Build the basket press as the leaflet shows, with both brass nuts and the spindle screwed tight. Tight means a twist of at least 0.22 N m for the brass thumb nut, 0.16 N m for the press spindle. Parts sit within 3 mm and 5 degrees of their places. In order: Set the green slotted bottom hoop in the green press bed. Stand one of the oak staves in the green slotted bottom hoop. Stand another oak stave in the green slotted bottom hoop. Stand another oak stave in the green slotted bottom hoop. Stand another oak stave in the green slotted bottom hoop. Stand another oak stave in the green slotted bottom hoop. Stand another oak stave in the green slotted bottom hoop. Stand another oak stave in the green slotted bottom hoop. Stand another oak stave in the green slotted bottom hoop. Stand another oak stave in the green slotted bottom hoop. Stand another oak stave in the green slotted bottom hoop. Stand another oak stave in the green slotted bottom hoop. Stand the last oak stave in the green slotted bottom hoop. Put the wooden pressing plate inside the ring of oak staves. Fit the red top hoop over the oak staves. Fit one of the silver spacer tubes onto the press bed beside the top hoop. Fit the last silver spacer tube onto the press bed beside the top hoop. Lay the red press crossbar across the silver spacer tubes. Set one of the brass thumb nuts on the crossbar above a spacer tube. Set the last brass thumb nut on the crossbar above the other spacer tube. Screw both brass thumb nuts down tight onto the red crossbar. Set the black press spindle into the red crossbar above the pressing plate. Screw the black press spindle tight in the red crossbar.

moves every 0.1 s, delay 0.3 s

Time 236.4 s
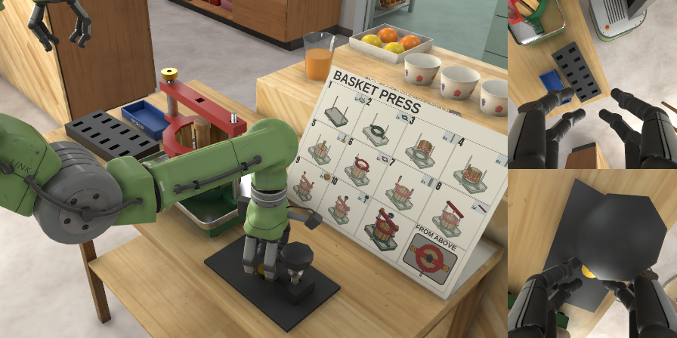C536 R504676419500600500466500406031t519477647i518523646m482524647r482476646e442600374 L395614527500600500405500470053t518534647i518466647m482482647r482519647e372575458

R500502499
hold
hold
hold
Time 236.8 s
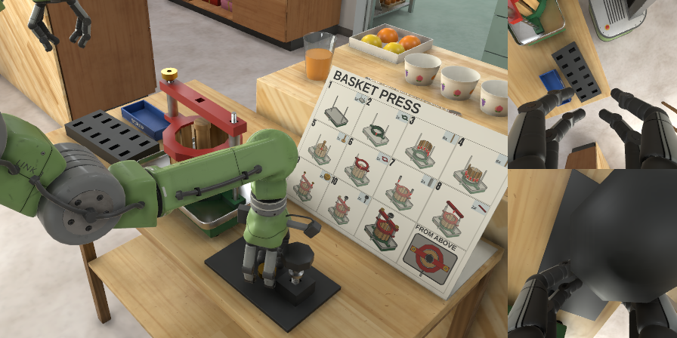C536 R504680419500600500466500406031t519477647i518524647m482524647r482476646e443601374 L396614528500600500405500470053t518534647i518466647m482482647r482519647e372575458

hold
R500500500
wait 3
R500494499
R500488499
R500486500
R500488500
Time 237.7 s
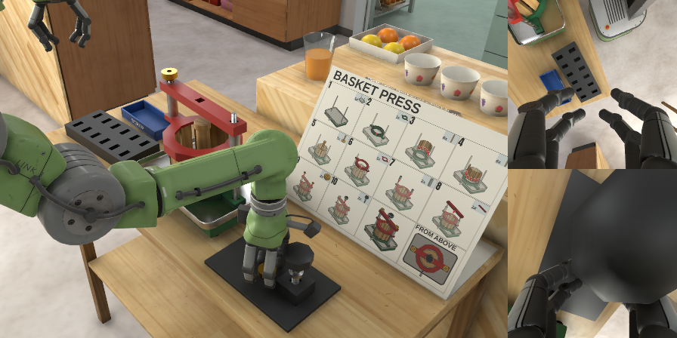C536 R504680419500600500466500406032t519477647i518524647m482524647r482476646e443601374 L395614527500600500405500470053t518534647i518466647m482482647r482519647e372575458

R499493499
hold
hold
hold
